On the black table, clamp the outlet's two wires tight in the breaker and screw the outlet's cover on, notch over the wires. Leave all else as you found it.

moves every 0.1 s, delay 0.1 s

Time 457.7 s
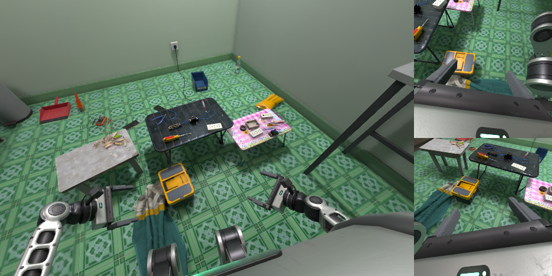C550 R550663317436552557555478581110e598590230 L432657297566565537540511409110e422603211 E485550

hold
B500500497
B502500489
B504500479
B506500468
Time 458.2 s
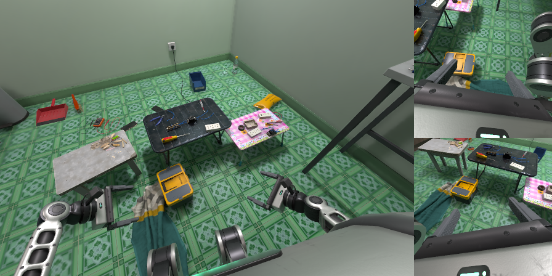C550 R551663317437552558555478580110e597590230 L433657298566565537539511409110e422603212 E485550

R501500500 B507500458
L501500501 B508499450
B510499442
B511499435
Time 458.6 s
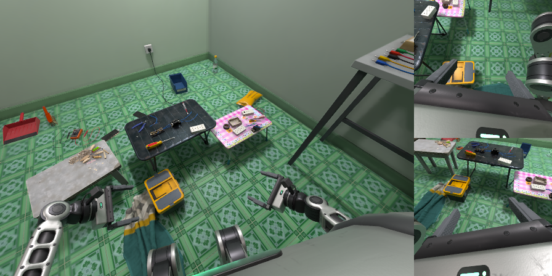C551 R552659315439552560558478578110e595586227 L433653300567565534536511407110e419599212 E485550

R500500499 B512500430
B512500426
R500500500 B513499424
B513499423
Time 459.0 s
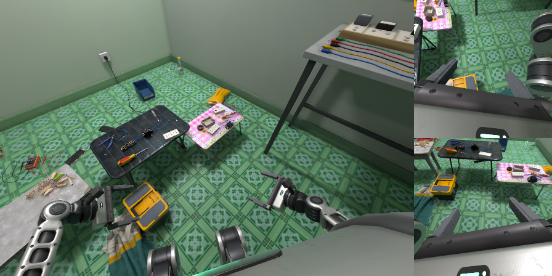C550 R557659316438552559557478579110e601587229 L438653300567565535537511408110e425600211 E485550

B513499423
B513499425
B512499429
B511499434
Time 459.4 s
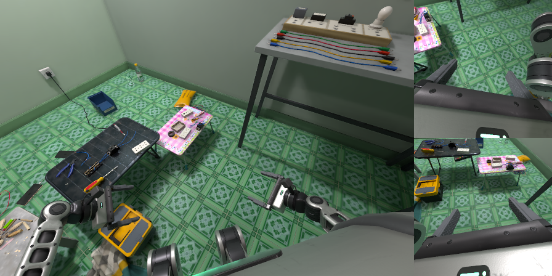C550 R554656317438552559557478579110e598584230 L436650301567565535537511408110e422596213 E485550

B510499440
B509500447
B507500455
R499500500 B506500465
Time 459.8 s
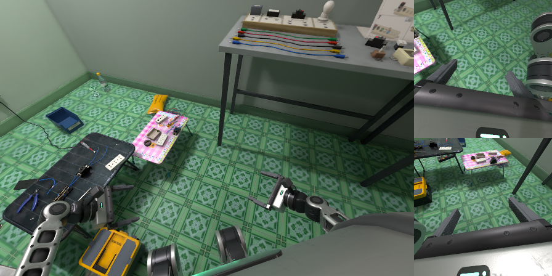C550 R553657317438552559557478579110e598585230 L434651301567566536538511408110e422598213 E485550

B504500475
L499500499 B503500486
R499500501 B502500495
B507500500
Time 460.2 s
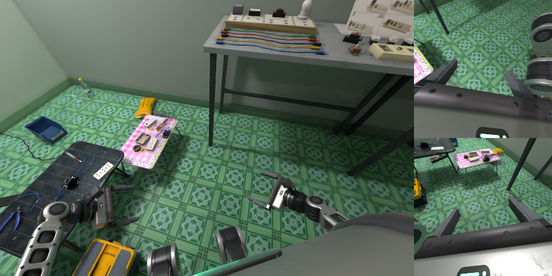C550 R552658318436552556554478581110e601586232 L435652297565566538541511410110e425598211 E485550

R500500500 B516500501
B528500500
B538500499
B546500499
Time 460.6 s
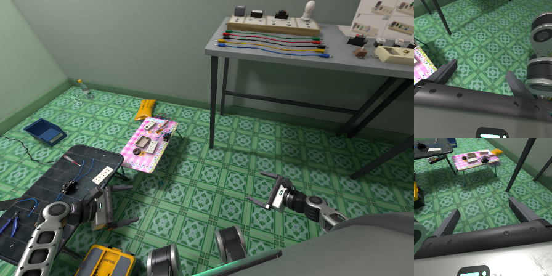C550 R549657321436552557555478581110e596585233 L431651301566565537540512409110e421597215 E485550

B553500500
B558500500
B562500500
B565500499
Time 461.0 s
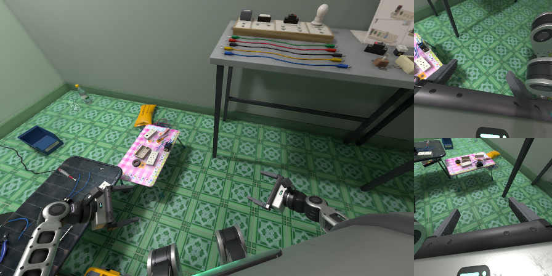C551 R549661320437552558555478580110e596589229 L431655301566565537539511409110e420602211 E485550

B566500499
B564500500
B561500500
B557500500
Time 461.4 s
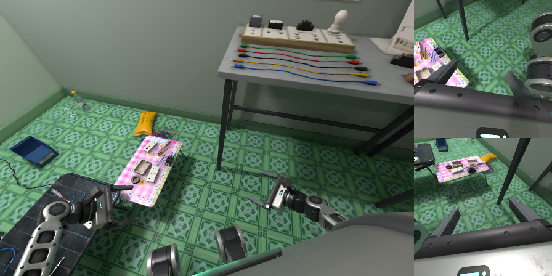C550 R547658319437552558555478580110e594585228 L429652300566565537539511409110e418598211 E485550

B551500500
B544500500
B535500500
B525500500
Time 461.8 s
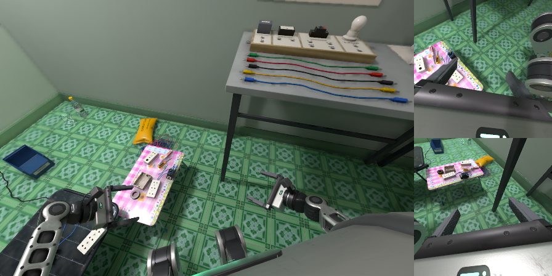C550 R549656324437552557555478581110e596584235 L431650304566565537540511409110e420596216 E485550

B515500499
B506500500
B501500505
B500500512
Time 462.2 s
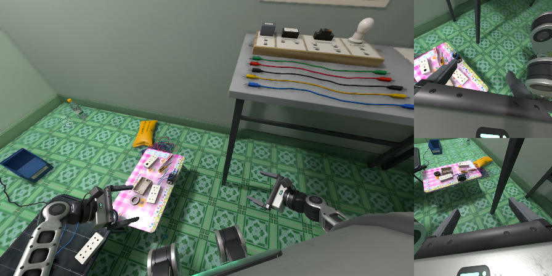C550 R548660322437552558555478580110e595587234 L430653302566565537539511409110e418600217 E485550

B501500520
B502500528
B503500536
L499500500 B504500543
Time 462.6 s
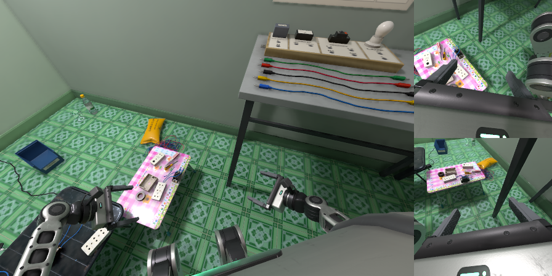C550 R549659319435552555552478582110e600587231 L432653295565565539543511410110e424599210 E485550

R499500500 B504500549
B504500555
L500500499 B504500561
R500500501 B505500566
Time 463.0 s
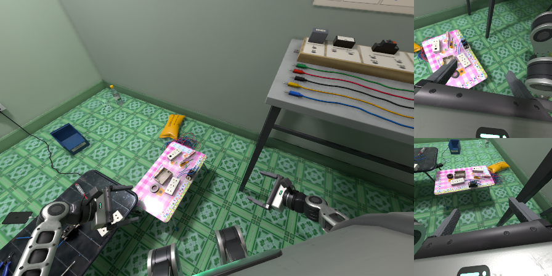C550 R549657318436552557554478581110e597585231 L431651297566565538541511409110e421597211 E485550

B505500570
R500500500 B506500574
B506501577
B506501579
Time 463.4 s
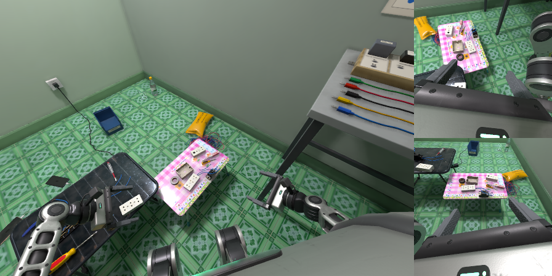C551 R543657320435552555552478582110e593585230 L426651296565565539543511410110e417597212 E485550

B506501580
B506500580
B505500580
B505500580
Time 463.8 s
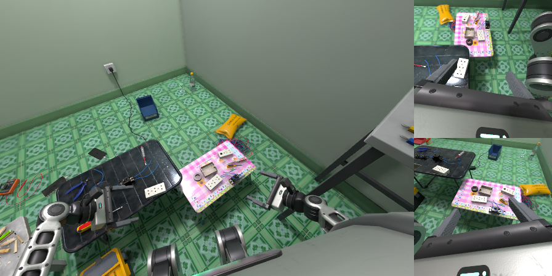C551 R549661318436552557555478581110e597589231 L432655297566565537540511409110e421601212 E485550

B506501578
B506501575
B505500572
B505500568
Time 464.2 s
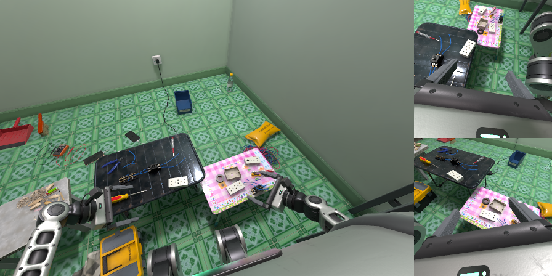C550 R553660319436552557554478581110e601587232 L435653298566565538541511409110e425600212 E485550

B505500563
B504500557
B503500552
B503500545
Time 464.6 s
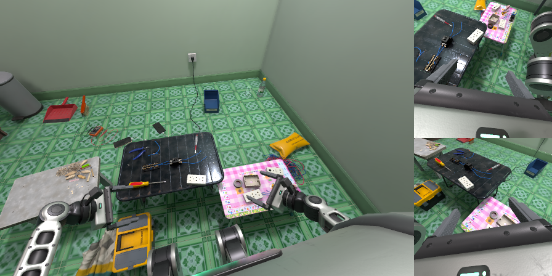C550 R545658318435552556553478582110e596585230 L428651294565565539542511410110e420598210 E485550

B503500538
B503500531
R501500500 L501500501 B502501524
B501501516
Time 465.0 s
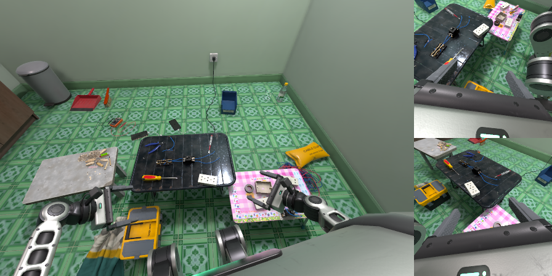C550 R549658321436552557554478581110e598585233 L432651299565565538541511409110e422598214 E485550

R501500499 B500500508
hold
hold
hold
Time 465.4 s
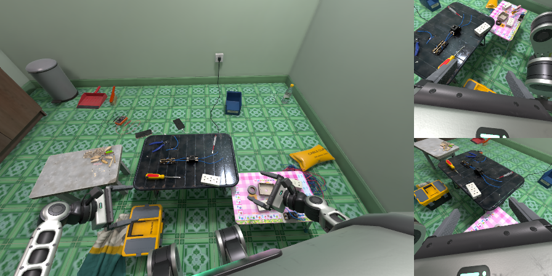C550 R551658320437552557555478581110e598585233 L433651300566565537540511409110e422598214 E485550

R499500500501499500500 L500499500
R493497501503496499500 L501496501501502501500
R485494503507491497495 L501492501503505502496
R475490505511484495500 L501488502504507502500
R468487506514480494494 L501485502505507502496
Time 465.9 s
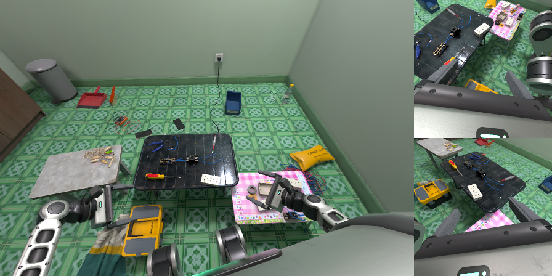C550 R549657320435551556551474582110e597586233 L433650300566566537538513408108e421598214 E485550

R465486506517478493500 L502481503506509503500
R464486506518477493497 L502478502507511504495
R464486506518477494500 L502475503508513504500
R466486506518477494497 L503474504509514504496
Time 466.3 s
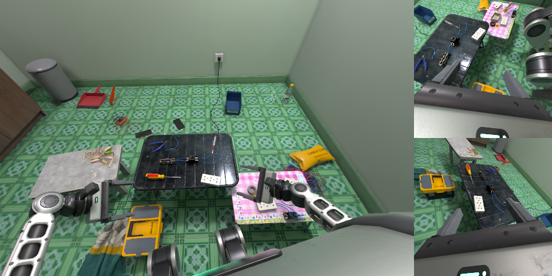C550 R534651323423546545521451585098e595589241 L434643301568566533525522406097e418596215 E485550

R467487506519477494500 L503474504509513504500
R467487505519478494497 L502474504509513504495
R467487505519478494500 L502474504508513505500
R468488505519478494497 L503474503508513505496
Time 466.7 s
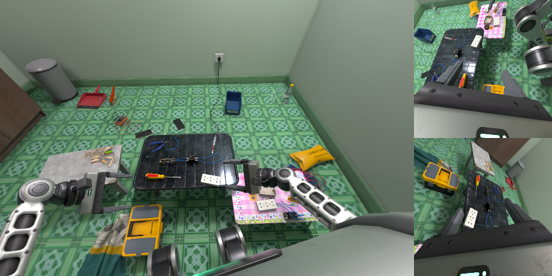C550 R517645326414543527483426565092e592592251 L435630303570566528501538407088e414595217 E485550

R469488505520478494500 L503474503509514504500
R469488505520479494497 L502474504509514504495
R470489506520479494500 L502475504508513504500
R471489505520479494497 L503475504508513504496
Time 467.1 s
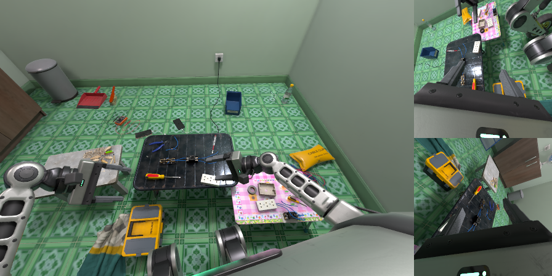C550 R505640328411545512461414534086e587593263 L436620304570568523481548414079e409592222 E485550

R471489505520479494500 L502474504509513504500
R471490505520479494500 L502474504509513504496
R472490506520479494500 L502474504508513505500
R472490506520479494495 L502474504508513505495e487489516
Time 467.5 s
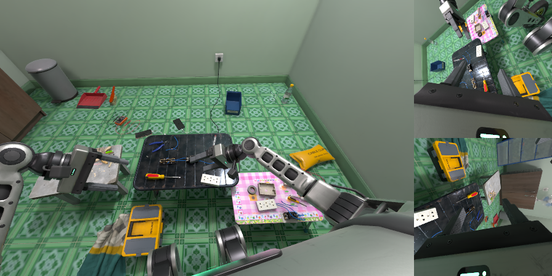C550 R490635330415552497448415486083e580593275 L437607306569570517459557429071e405589228 E485550

R472490507521479493500 L502474504509514504500e483485514
R472490507521480493497 L502475503509514504496e482482514
R473490507520480493500 L502475503508513504500e486484515
R473491507520480493497 L502474504508513504495e488484516
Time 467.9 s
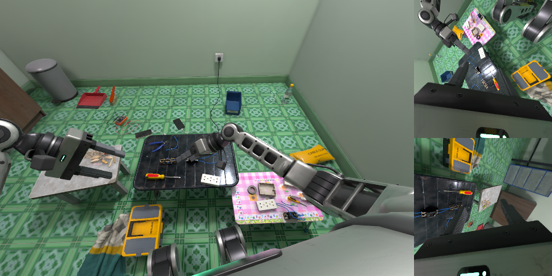C550 R477630333423563489452432445075e570590288 L438595308567574512442562447062e398583235 E485550

R473490507520480492500 L501474505509513504500e487481516
R473490507520480491497 L502475504509513504496e486479515
R473490508521480491500 L502476504508512504500e487479514
R474491508521480491500 L501478504507511504500e489480513
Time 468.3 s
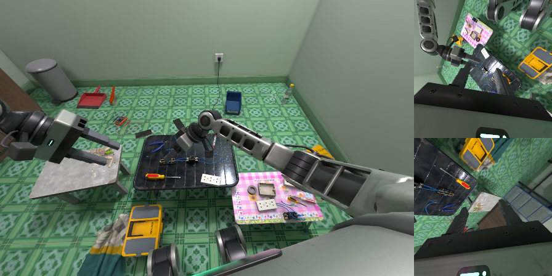C550 R465626336435575488468459414069e558584299 L439584310564577509429563469053e392575242 E485550

R475491508520481491500 L501482503506509503500e492483511
R476491508518483491496 L501486502505508502496e494487508
R481492507514487493500 L501488502504506502500e496490507
R488495505509492495500 L500491502503504502500e496491505
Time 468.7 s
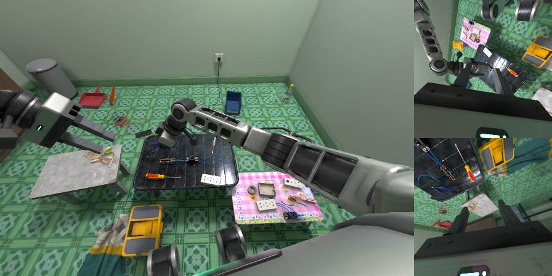C550 R454622340449586496492491401065e544576306 L440575311561579507422561486049e388567247 E485550

R495498502504496498500 L500495501502503501500
hold
hold
hold
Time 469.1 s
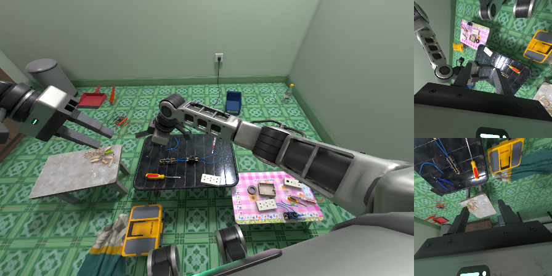C550 R450621341453588500501500400065e540573307 L440573311560580507420560492049e387565248 E485550

hold
R500503500 L500503500
R500508500e500507501 L500508500e500508500
R500514500e501513501 L500513500e500514501
R500518500e501518501 L500518500e500518500
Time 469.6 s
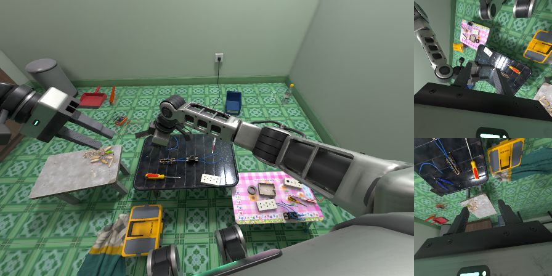C550 R451622336453588499501500400065e541575302 L440575306560580507421560491049e388567242 E485550

R500522500e500520500 L500522500e500520499
R500525500e499522499 L500525500e500522498
R500524500e499522499 L500524500e500522499
R500521500501500500500e500521500 L500521500e500521500
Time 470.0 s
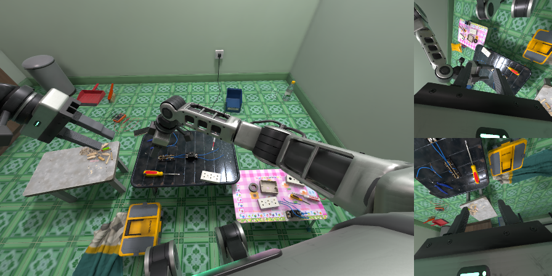C551 R451624337453588500500499400065e540574303 L440576307560580507421560492049e387567243 E485550

R500520500e500520500 L500520500e500520500
R500518500e500519500 L500518500e500519501
R500519500e499519500 L500519500e500519500
R500519500e499519500 L500519500e500519500
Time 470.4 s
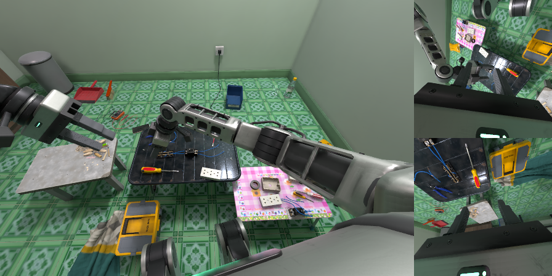C551 R447626338453588500500500400065e536578303 L436579308560580507421560492049e383570244 E485550

R500518500e500519500 L500518500e500519501
R500518500e500519501 L500519500e500519501
R500520500e500519500 L500520500e500520500
R500519500e500519500 L500519500e500519500
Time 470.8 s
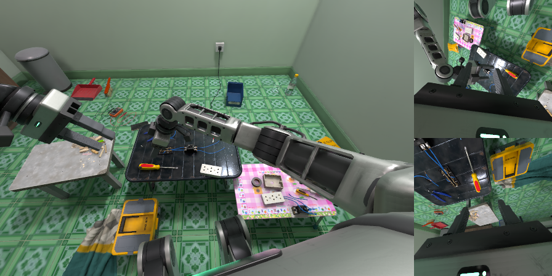C551 R449626337453588500500500400065e539577303 L438579308560580507420560492049e386569244 E485550

R500518500e499519500 L500518500e500518501
R500519500e499519500 L500519500e500519500
R500519500e500519500 L500519500e500519500
R500519500e500519500 L500519500e500519500
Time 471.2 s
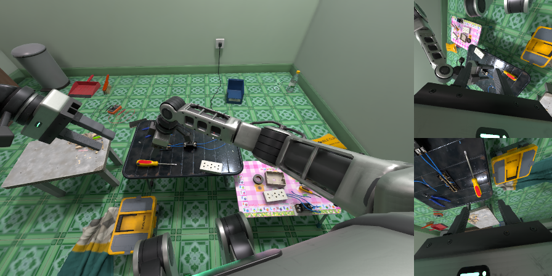C550 R451624340453588500501500400065e540576306 L440576310560580507421560491049e388568245 E485550

R500519500e500519501 L500518500e500519500
R500519500e500519501 L500518500e500519501
R500515500e500518501 L500516500e499518502
R500510500e500515502 L500511500e499514502
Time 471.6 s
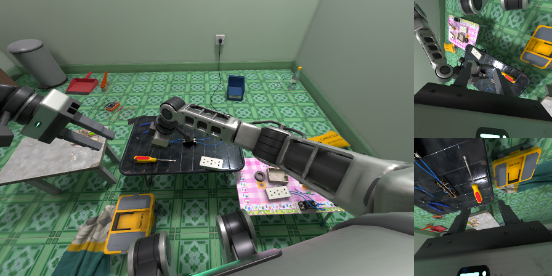C551 R449627335453588500501500400065e539577302 L439579305560580507421560491049e387570241 E485550

R500505501e500508501 L500505500e500507502
hold
R500500500 L500500500
hold
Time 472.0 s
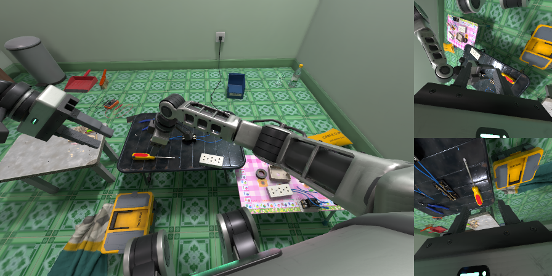C550 R452620336453588501499500400065e541573301 L441572306560580506420560493049e387565244 E485550

hold
hold
B500500507
B500500523
R499500499 B500500539
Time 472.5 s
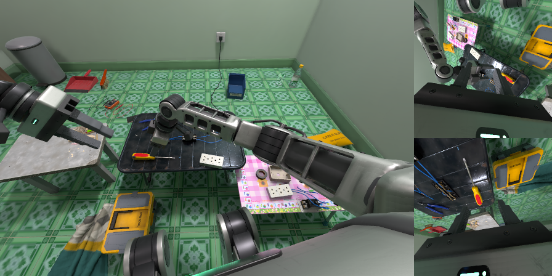C550 R452621336453588501499500400065e541573301 L441573306560580506420560492049e387565243 E485550

L499500499 B500500545
B500500538
B500500522
hold
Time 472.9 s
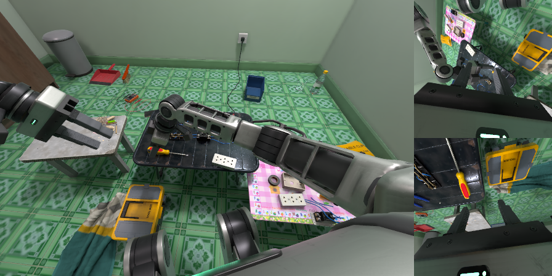C551 R448620336453588499502500400065e538572304 L438572306560580508421560490049e386564242 E485550

R501501501 L501500501
hold
hold
hold
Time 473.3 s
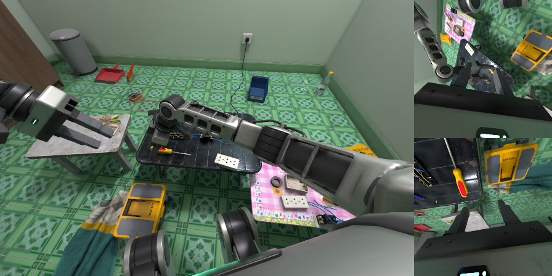C551 R449620337453588500501500400065e539572304 L439572307560580507421560491049e387564244 E485550

R505507504500501500494
R512515510500503500480
R519524516500506500500
R524530520500507500486
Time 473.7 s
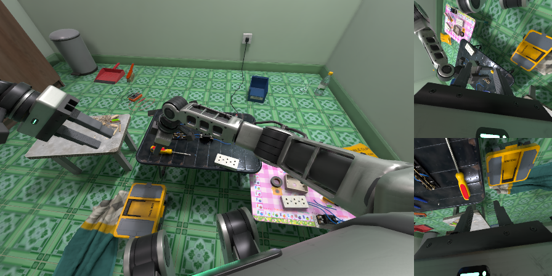C551 R452623339453588501499500400045e541573303 L439572307560580507421560491049e387564244 E485550

R526535522500507500500
R524536521500507500495
R515531514
R505526506500502500500
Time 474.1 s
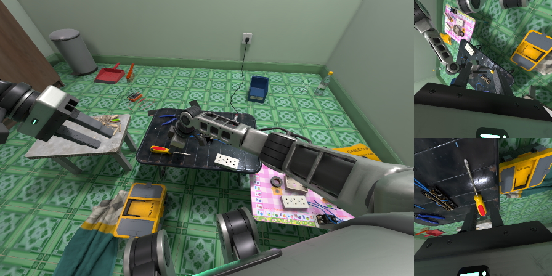C551 R463638348454588506488500401026e544576301 L439572307560580507421560491049e387564244 E485550

R500521502
R499516500
R499509500
R499503500500500500497
